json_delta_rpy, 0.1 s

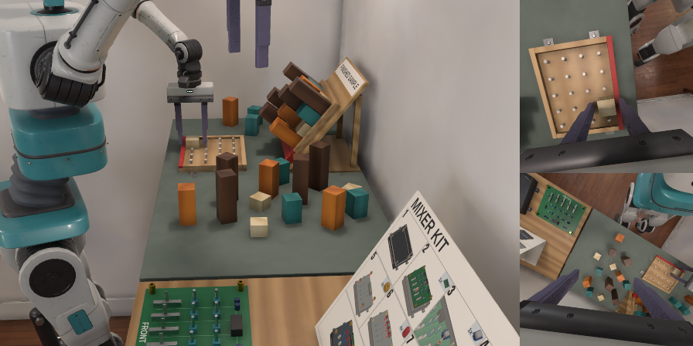R 403 -278 392, 0 0 -100, 0 100 0, 128. L 427 178 39, 0 -1 -100, -93 36 -1, 58. Camera -79 -1379 675, 38 82 -42, 91 -42 1

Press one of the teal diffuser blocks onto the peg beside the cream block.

{"right": {"position": {"x": 0.0, "y": 0.1, "z": 0.0}}, "left": {"position": {"x": 3.0, "y": 1.1, "z": 8.0}}}
